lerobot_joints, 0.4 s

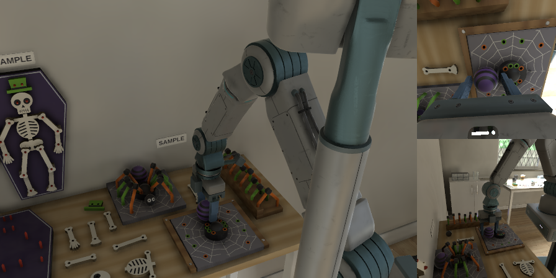R joints -27 33 -5 115 6 32 93, 482 180 48, 0 1 -100, -97 -24 0, 66. Torso joints 501. Base. Camera -430 365 846, 83 -17 -52, -18 -98 2
{"j1.pos": -26.8, "j2.pos": 33.5, "j3.pos": -4.9, "j4.pos": 114.5, "j5.pos": 6.3, "j6.pos": 32.1, "j7.pos": 93.3, "grip.pos": 60, "t1.pos": 501.4, "forward.pos": 0.0, "left.pos": 0.0, "turn_left.pos": 0.0}

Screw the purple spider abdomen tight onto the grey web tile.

{"j1.pos": -14.7, "j2.pos": 34.0, "j3.pos": 10.1, "j4.pos": 114.2, "j5.pos": -9.3, "j6.pos": 32.5, "j7.pos": 52.4, "grip.pos": 60, "t1.pos": 501.9, "forward.pos": -0.2, "left.pos": 0.0, "turn_left.pos": 0.0}
